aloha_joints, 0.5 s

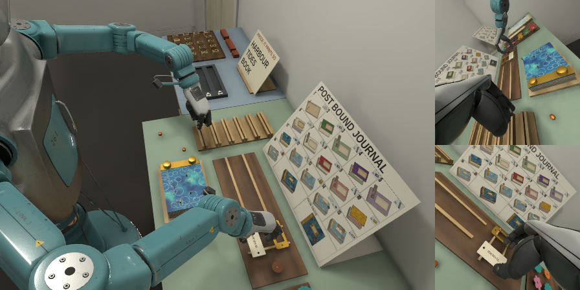R joints 101 58 -111 90 62 -41 49, 606 -353 61, 0 0 -100, 100 -1 0, 46, tips 15 16 124, 21 77 125, 5 77 125. L joints 80 28 -72 92 74 -62 -2, 543 32 107, 0 0 -100, -47 88 0, 0, tips 21 -44 80, 18 -48 125, 6 -44 75. Torso joints 257. Base. Camera 425 -648 781, 17 65 -74, 97 -25 1
[1.395, 0.486, -1.255, 1.610, 1.289, -1.082, -0.038, 0.00, 0.021, -0.044, 0.080, 0.018, -0.048, 0.125, 0.006, -0.044, 0.075, 1.764, 1.010, -1.933, 1.568, 1.087, -0.722, 0.852, 0.48, 0.015, 0.016, 0.124, 0.021, 0.077, 0.125, 0.005, 0.077, 0.125, 0.257, 0.000, 0.000, 0.000]

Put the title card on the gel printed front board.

[1.394, 0.486, -1.255, 1.610, 1.289, -1.082, -0.037, 0.00, 0.021, -0.044, 0.080, 0.018, -0.048, 0.125, 0.006, -0.044, 0.075, 1.710, 0.973, -1.932, 1.539, 1.028, -0.691, 0.895, 0.48, 0.016, 0.016, 0.124, 0.022, 0.077, 0.126, 0.005, 0.077, 0.125, 0.257, 0.000, 0.000, 0.000]
